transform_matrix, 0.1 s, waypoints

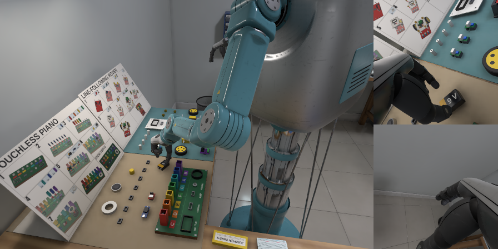R 543 -165 255, 0 0 -100, 100 0 0, 96, tips 15 -12 123, 21 106 124, 4 106 125. L 280 395 49, 0 0 -100, -97 -24 0, 23, tips 15 -21 124, 15 -74 125, 6 -43 74. Base. Camera -376 774 668, 67 -52 -53, -62 -78 -2
right matrix: 0.000 1.000 0.000 0.543 1.000 0.000 0.000 -0.165 0.000 0.000 -1.000 0.255; gripper: 0.096; thumb: 0.015 -0.012 0.123; index: 0.021 0.106 0.124; middle: 0.004 0.106 0.125
left matrix: 0.240 -0.971 -0.004 0.280 -0.971 -0.240 0.000 0.395 -0.001 0.004 -1.000 0.049; gripper: 0.023; thumb: 0.015 -0.021 0.124; index: 0.015 -0.074 0.125; middle: 0.006 -0.043 0.074
base: 0.000 0.000 0.000

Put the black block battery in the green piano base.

left matrix: 0.255 -0.967 0.000 0.280 -0.967 -0.255 -0.003 0.395 0.003 0.001 -1.000 0.025; gripper: 0.022; thumb: 0.016 -0.021 0.124; middle: 0.006 -0.043 0.075
base: 0.000 0.000 -0.001
